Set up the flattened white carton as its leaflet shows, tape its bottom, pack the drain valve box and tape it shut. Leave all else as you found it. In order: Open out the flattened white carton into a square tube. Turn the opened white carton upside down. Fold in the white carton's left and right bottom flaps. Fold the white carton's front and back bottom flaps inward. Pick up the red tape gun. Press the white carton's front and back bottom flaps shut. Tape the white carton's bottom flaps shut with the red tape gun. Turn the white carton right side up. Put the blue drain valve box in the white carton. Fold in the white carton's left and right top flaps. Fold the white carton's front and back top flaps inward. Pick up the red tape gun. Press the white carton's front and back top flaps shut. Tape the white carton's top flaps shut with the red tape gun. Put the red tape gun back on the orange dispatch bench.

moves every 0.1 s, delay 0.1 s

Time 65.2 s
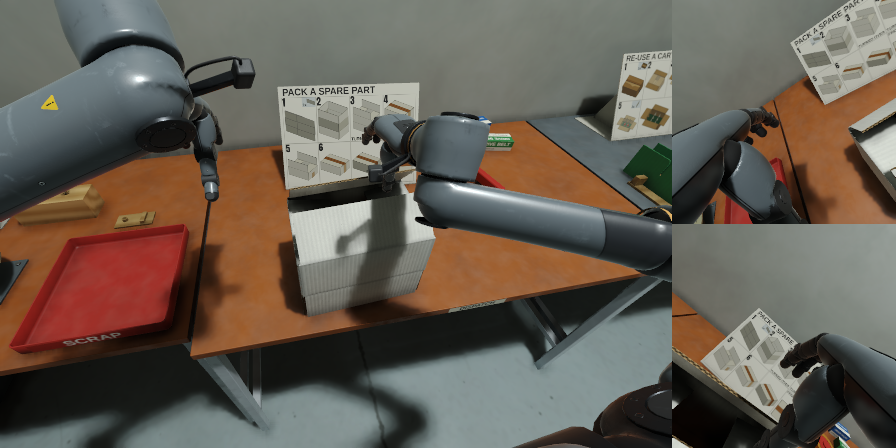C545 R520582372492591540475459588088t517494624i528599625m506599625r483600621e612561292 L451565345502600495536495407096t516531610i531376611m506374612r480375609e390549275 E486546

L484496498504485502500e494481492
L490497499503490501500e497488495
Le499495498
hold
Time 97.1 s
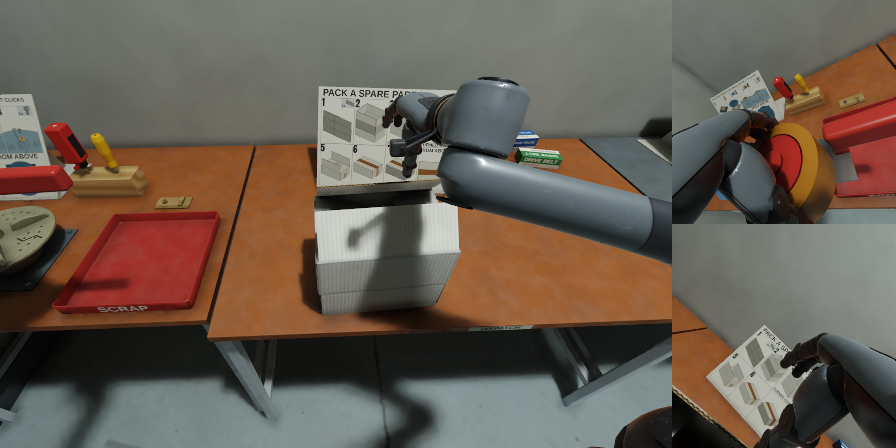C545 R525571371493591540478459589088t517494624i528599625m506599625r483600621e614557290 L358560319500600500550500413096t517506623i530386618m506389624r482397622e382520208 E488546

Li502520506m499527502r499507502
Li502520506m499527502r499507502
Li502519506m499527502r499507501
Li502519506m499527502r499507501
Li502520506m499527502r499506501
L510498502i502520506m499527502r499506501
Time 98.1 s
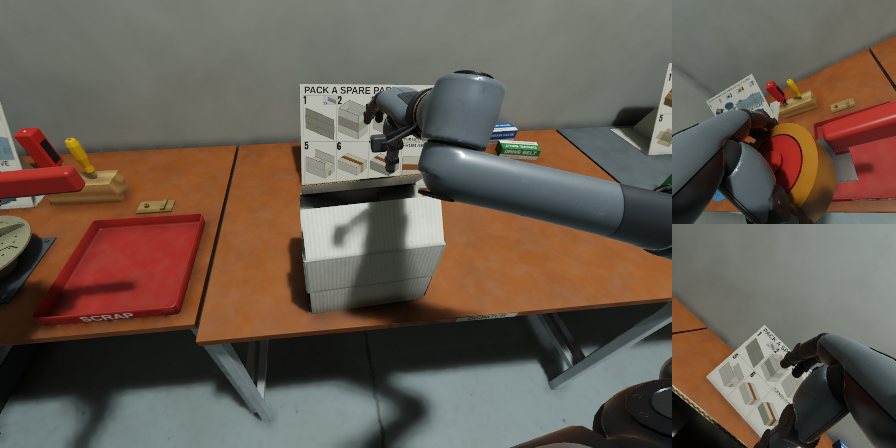C545 R520571372492591540475459588088t517494624i528599625m506599625r483600621e612557294 L369560319500600500554500416096t517506623i530386618m506389624r482397622e381521207 E486546

L549499515i502520506m499527502r499507502
L548499515501499500500i502520506m499527502r499507502
L548499515i502520506m499527502r499507501
L549499515i502520506m499527502r499507501
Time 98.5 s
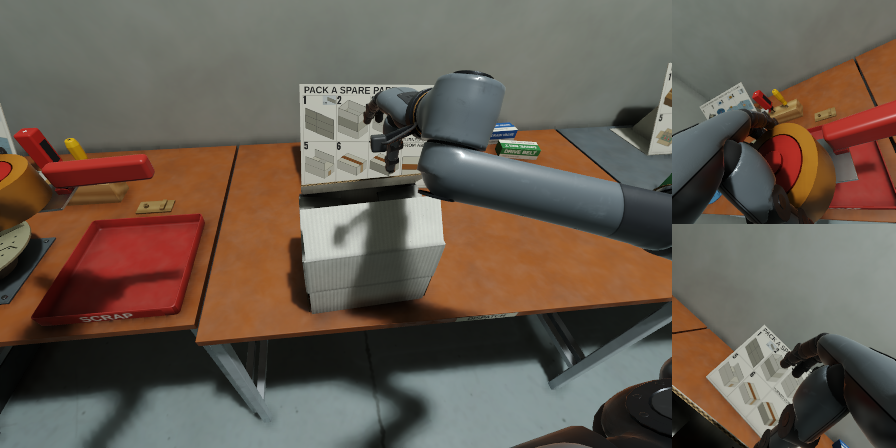C545 R520571372492591540475459588088t517494624i528599625m506599625r483600621e612557294 L391560326499600501555501416096t517506623i530386618m506389624r482397623e377526217 E486546

L550499515500500499500i502520506m499527502r499506501
L549499515i502520506m499527502r499506501e500514546
L548499515500499500500i502520506m499527502r499506501e505511549
L549500514i502520506m499527502r499506501e509510549
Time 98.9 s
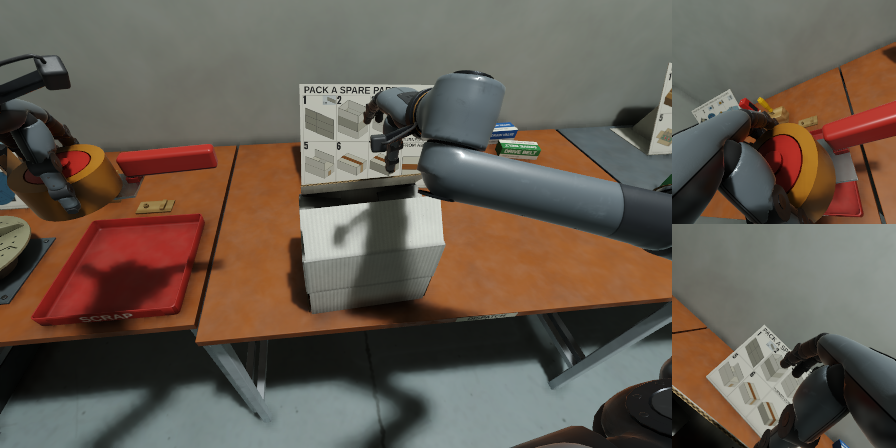C546 R520571372492591540475459588088t517494624i528599625m506599625r483600621e612557294 L412561333500600500555500417096t517506623i530386618m506389624r482397622e375534236 E486546

L549500514i502520506m499527502r499505501e513509548
L549499515i502520506m499527502r499504501e518507548
L549499515i502520506m499527502r499504501e522503546
L549500514500499499500i502520506m499527502r499505501e526499543
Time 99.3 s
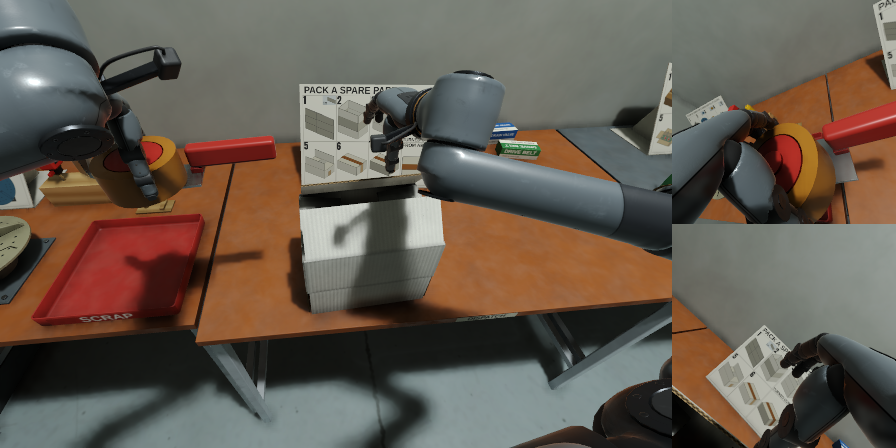C546 R520571372492591540475459588088t517494624i528599625m506599625r483600621e612557294 L433561340500600500556500417096t517506623i530386618m506389624r482397622e381538258 E486546

L549500514i502520506m499527502r499505502e529489538
L549500514i502520506m499527502r499505502e530481532
L548499514501500500500i502520506m499527502r499507502e533480530
L538499511i502520506m499527502r499507501e529488524
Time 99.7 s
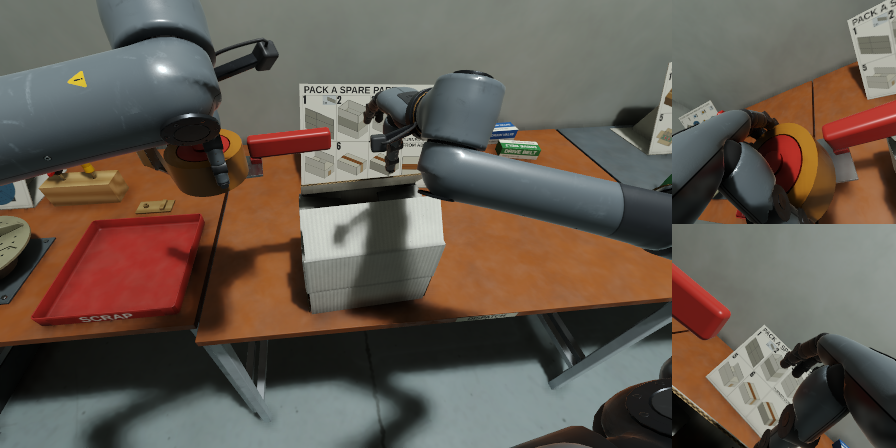C546 R520571372492591540475459588088t517494624i528599625m506599625r483600621e612557294 L455562347500600499557500418096t517506623i530386618m506389624r482397623e393534275 E486546

L519499505i502520506m499527502r499507501e514496511
Li502520506m499527502r499506501e503499502
Li502520506m499527502r499506501
Li502520506m499527502r499506501
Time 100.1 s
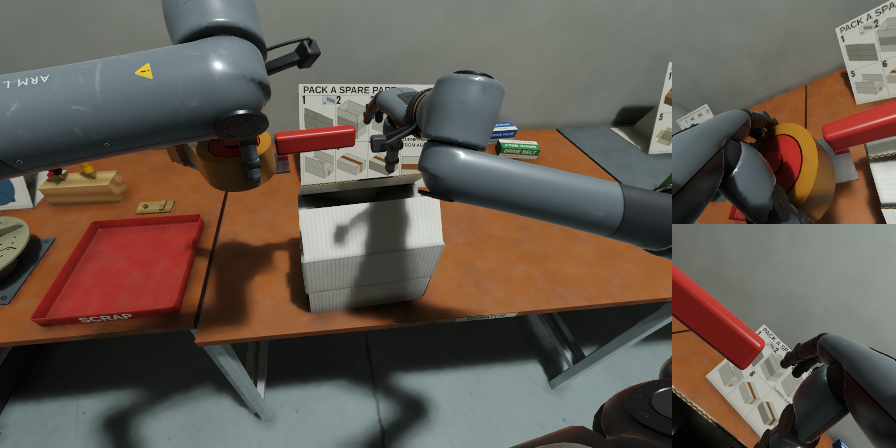C546 R520571372492591540475459588088t517494624i528599625m506599625r483600621e611557294 L462562350500600500557500418096t517506623i530386618m506389624r482397622e400531282 E486546

Li502520506m499527502r499506501
L502498500i502520506m499527502r499505501
L502498500500499500500i502520506m499527502r499504501
Li502520506m499527502r499504501
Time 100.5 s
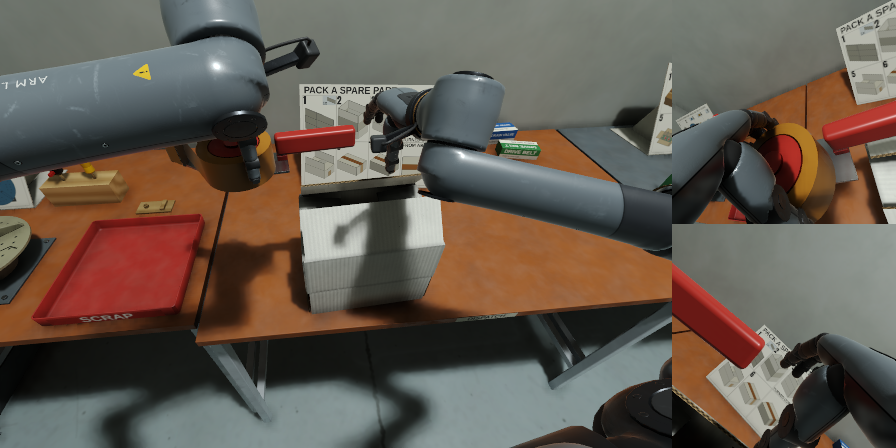C546 R520571372492591540475459588088t517494624i528599625m506599625r483600621e611557294 L462562350500600500557500418096t517506623i530386618m506389624r482397622e400531282 E486546

Li502520506m499527502r499505501
Li502520506m499527502r499505502
Li502520506m499527502r499505502
R498501499 Li503520506m499527502r499507502
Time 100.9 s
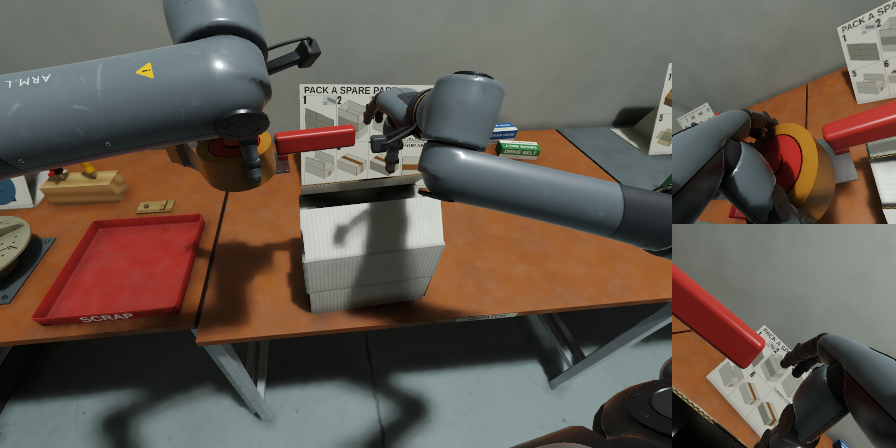C546 R520571372492591540475459588088t517494624i528599625m506599625r483600621e612557294 L462562350500600500558500418096t517506623i530386618m506389624r482397622e401531282 E486546

R484507499498500498500 Li503520506m499527502r499507501
R466513497497500497500 Li503520506m499527502r499507501
R455513494498499498500 Li503520506m499527502r499506501
R452508492499499499500 Li503520506m499527502r499506501
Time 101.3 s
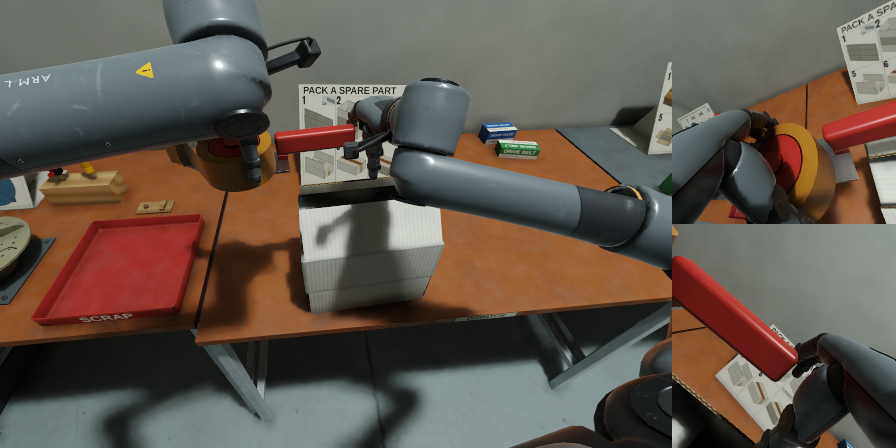C546 R511575371494592538474462589088t517494624i528599625m506599625r483600621e605562301 L462562350500600500558500418096t517506623i530386618m506389624r482397622e400531282 E486546

R453504490 Li503520506m499527502r499506501
R456503489 Li503520506m499527502r499506501
R467502492e469503518 Li503520506m499527502r499505501
R480500495500500500500 Li503520506m499527502r499504501
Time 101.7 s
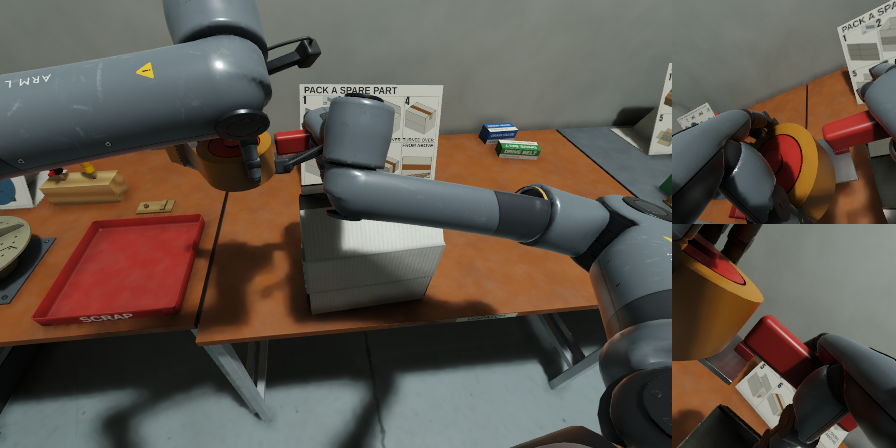C546 R491577367495593537473463589088t517494624i528599625m506599625r483600621e588569313 L462562350500600500558500418096t517506623i530386618m506389624r482397622e401531282 E486546

R491500497 Li503520506m499527502r499504501
Li503520506m499527502r499505501
Li503520506m499527502r499505502
Li503520506m499527502r499505501
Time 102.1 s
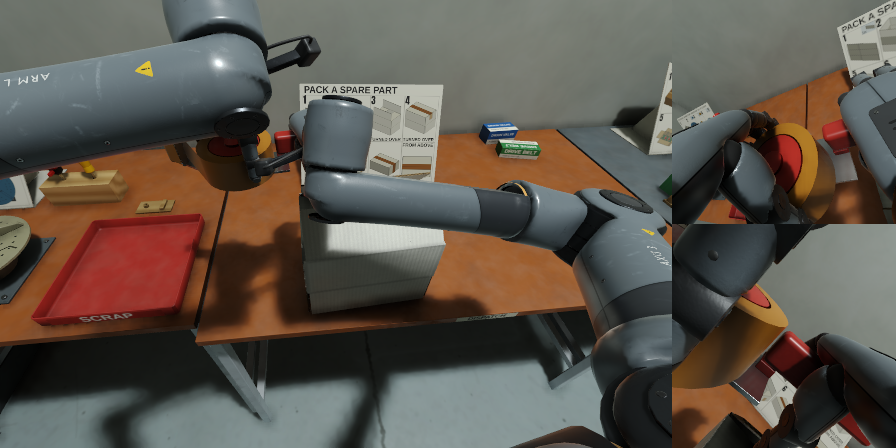C546 R488577367495593537473463589088t517494624i528599625m506599625r483600621e583569316 L462562350500600500558500418096t517506623i530386618m506389624r482397622e401531282 E486546

Li503520506m499527502r499506502
Li503520506m499527502r499507502
Ri499494501m500486500r501488500 Li503520506m499527502r499507502
Rm500484500r502483501 Li503520506m499527502r499507501
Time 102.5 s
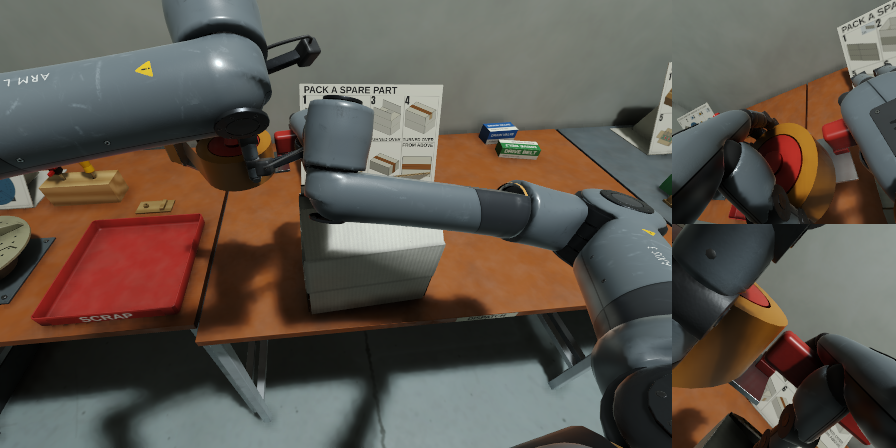C546 R488577367495593537473463589088t517494624i528599625m506598625r483599621e583569316 L462562350500600500558500418096t517506623i530386618m506389624r482397623e401531282 E486546

Ri499494500m500488502r501486502 Li503520506m499527502r499507501
Ri500496500m500483497r501483499 Li503520506m499527502r499506501
Ri500496500m500484497r501484498 Li503520506m499527502r499506501
Ri500495500m500484496r501484497 Li503520506m499527502r499506501
